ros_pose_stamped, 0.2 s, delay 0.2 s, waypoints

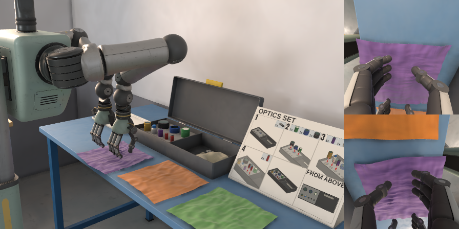R 375 -85 53, -1 0 -100, -100 4 1, 45, tips 0 -32 145, 23 30 146, 0 31 147, -23 30 147. L 383 58 53, 0 0 -100, 100 -5 0, 44, tips 0 31 145, 23 -30 147, 0 -30 147, -23 -30 147. Base. Camera -431 -1202 647, 66 69 -30, 72 -69 2
right_pose: {position: {x: 0.3754, y: -0.0853, z: 0.0526}, orientation: {x: 0.692, y: -0.722, z: -0.002, w: 0.004}}
right_gripper: {position: 0.0447}
right_thumb: {thumb_x: 0.0000, thumb_y: -0.0318, thumb_z: 0.1450}
right_index: {index_x: 0.0230, index_y: 0.0303, index_z: 0.1465}
right_middle: {middle_x: 0.0000, middle_y: 0.0307, middle_z: 0.1469}
right_ring: {ring_x: -0.0230, ring_y: 0.0303, ring_z: 0.1469}
left_pose: {position: {x: 0.3834, y: 0.0577, z: 0.0527}, orientation: {x: 0.723, y: 0.690, z: -0.001, w: 0.001}}
left_gripper: {position: 0.0441}
left_thumb: {thumb_x: 0.0000, thumb_y: 0.0315, thumb_z: 0.1454}
left_index: {index_x: 0.0230, index_y: -0.0302, index_z: 0.1470}
left_middle: {middle_x: 0.0000, middle_y: -0.0303, middle_z: 0.1470}
left_ring: {ring_x: -0.0230, ring_y: -0.0303, ring_z: 0.1470}
base: {forward: 0.0000, left: 0.0000, turn_left: 0.000}

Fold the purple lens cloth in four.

right_pose: {position: {x: 0.3779, y: -0.0831, z: 0.0251}, orientation: {x: 0.692, y: -0.722, z: -0.002, w: 0.004}}
right_gripper: {position: 0.0449}
right_thumb: {thumb_x: 0.0000, thumb_y: -0.0323, thumb_z: 0.1449}
right_index: {index_x: 0.0230, index_y: 0.0302, index_z: 0.1464}
right_middle: {middle_x: 0.0000, middle_y: 0.0308, middle_z: 0.1469}
right_ring: {ring_x: -0.0230, ring_y: 0.0307, ring_z: 0.1468}
left_pose: {position: {x: 0.3861, y: 0.0597, z: 0.0246}, orientation: {x: 0.724, y: 0.690, z: -0.001, w: 0.001}}
left_thumb: {thumb_x: 0.0000, thumb_y: 0.0310, thumb_z: 0.1453}
left_index: {index_x: 0.0230, index_y: -0.0297, index_z: 0.1469}
left_middle: {middle_x: 0.0000, middle_y: -0.0298, middle_z: 0.1469}
left_ring: {ring_x: -0.0230, ring_y: -0.0297, ring_z: 0.1469}
base: {forward: 0.0000, left: 0.0005, turn_left: 0.000}
